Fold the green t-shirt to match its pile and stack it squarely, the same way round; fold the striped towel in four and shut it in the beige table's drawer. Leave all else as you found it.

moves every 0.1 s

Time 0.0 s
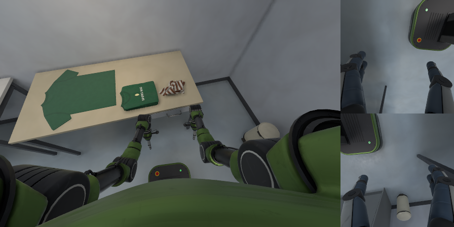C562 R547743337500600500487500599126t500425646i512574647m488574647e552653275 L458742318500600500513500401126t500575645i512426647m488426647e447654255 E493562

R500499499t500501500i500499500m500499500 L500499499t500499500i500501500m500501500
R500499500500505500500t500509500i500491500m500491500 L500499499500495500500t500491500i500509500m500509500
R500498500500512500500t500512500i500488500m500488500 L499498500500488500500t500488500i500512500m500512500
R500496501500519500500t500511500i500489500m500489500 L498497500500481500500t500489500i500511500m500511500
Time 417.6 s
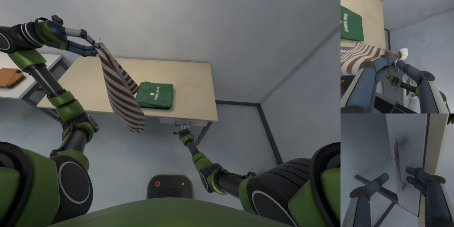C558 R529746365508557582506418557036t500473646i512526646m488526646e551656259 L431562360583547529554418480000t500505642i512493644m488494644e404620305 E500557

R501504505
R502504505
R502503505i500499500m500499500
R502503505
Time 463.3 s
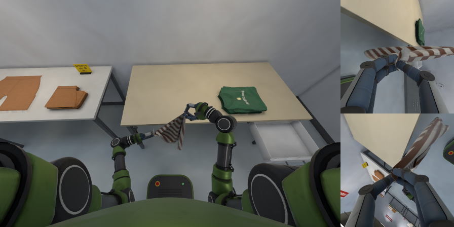C558 R524647341444574536532560427000t500491644i512499644m488503646e555657233 L470701332575547546556418492000t500505642i512493645m488495643e449658234 E500557

hold
hold
hold
hold
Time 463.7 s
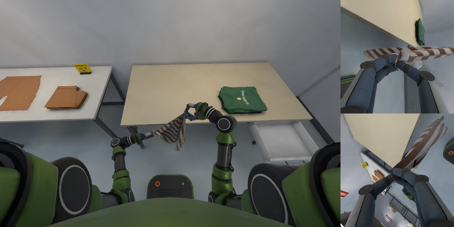C558 R524647341444574536532560427000t500491644i512499644m488503646e555657232 L470701332575547546556418492000t500505642i512493645m488495643e449658234 E500557

hold
hold
hold
hold
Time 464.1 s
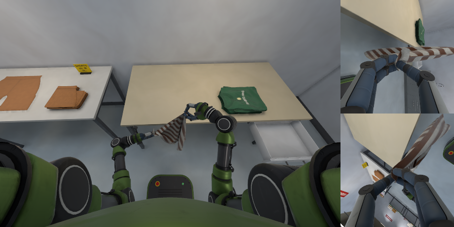C558 R524647341444574536532560427000t500491644i512499644m488503646e555657232 L470701332575547546557418492000t500505642i512493645m488495643e449658234 E500557

hold
hold
hold
hold
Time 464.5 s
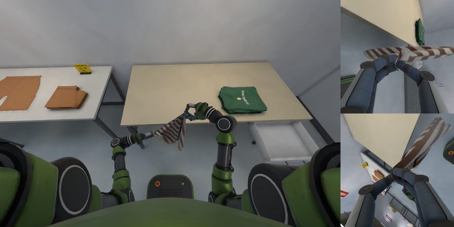C558 R524647341444574536532560427000t500491644i512499644m488503646e555657233 L470701332575547546556418492000t500505642i512493645m488495643e449658234 E500557

hold
hold
hold
hold
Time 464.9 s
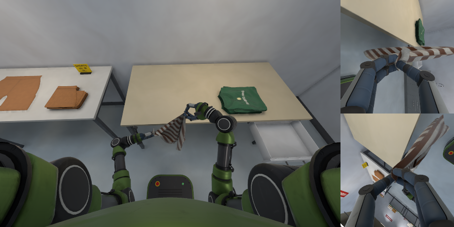C558 R524647341444574536532560427000t500491644i512499644m488503646e555657232 L470701332575547546557418492000t500505642i512493645m488495643e449658234 E500557

hold
hold
hold
hold
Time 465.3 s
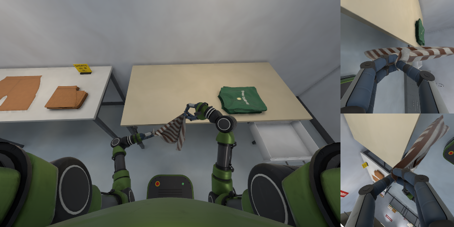C558 R524647341444574536532560427000t500491644i512499644m488503646e555657232 L470701332575547546557418492000t500505642i512493645m488495643e449658234 E500557

hold
hold
hold
hold
